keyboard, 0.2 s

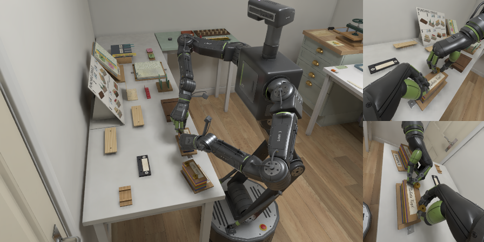R 9 846 1074, 1 100 -1, -42 0 -91, 14, tips 16 31 124, 23 58 125, 5 62 126, -10 42 56, -22 41 51. L 46 848 989, 15 71 69, 98 0 -21, 0, tips 16 -40 124, 23 -50 125, 5 -43 120, -10 -41 60, -21 -40 55. Base. Camera 927, 0 60 80, 100 -1 0

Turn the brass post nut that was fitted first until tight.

R> a1 e20 x14 middle 0 -1 -1
